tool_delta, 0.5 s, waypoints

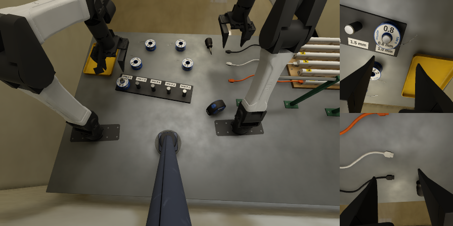R 273 505 513, 0 100 -5, -100 -1 -9, 75. L -234 524 403, 4 100 4, -99 3 14, 75. Camera 619, 0 93 36, 100 0 0

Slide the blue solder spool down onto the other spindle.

L531464503500499507500
